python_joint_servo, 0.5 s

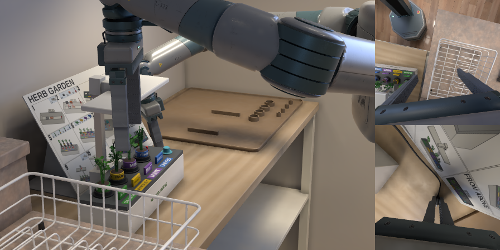R joints 87 35 -105 75 -84 85 16, 657 -297 17, -21 -8 -97, 39 -92 0, 12. L joints 113 53 -95 87 103 -104 35, 624 399 332, 0 0 -100, 0 100 0, 128. Torso joints 720. Base. Camera 440 1409 697, 7 -94 -33, -100 -7 -2
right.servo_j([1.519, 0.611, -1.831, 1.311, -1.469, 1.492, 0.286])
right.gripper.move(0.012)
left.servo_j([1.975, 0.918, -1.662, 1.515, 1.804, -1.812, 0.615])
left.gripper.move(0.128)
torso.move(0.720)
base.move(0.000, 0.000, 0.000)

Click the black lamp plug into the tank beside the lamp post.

right.servo_j([1.563, 0.644, -1.800, 1.374, -1.457, 1.493, 0.288])
right.gripper.move(0.006)
left.servo_j([1.976, 0.919, -1.662, 1.517, 1.804, -1.812, 0.616])
